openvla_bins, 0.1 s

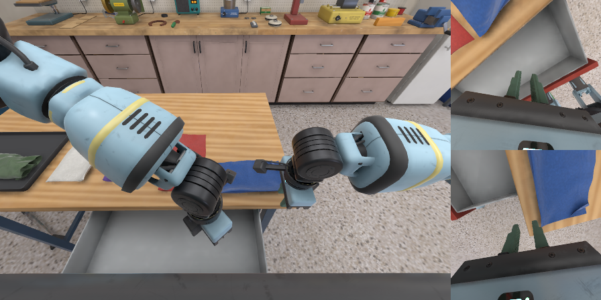R 159 127 472, 1 58 81, 1 -81 58, 26. L -40 195 433, 0 66 75, 66 57 -50, 20. Base. Head 0 49. Camera 1356, 0 -66 -75

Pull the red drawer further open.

128 128 128 128 128 128 61 128 132 127 125 121 120 47 128 128 128 128 128
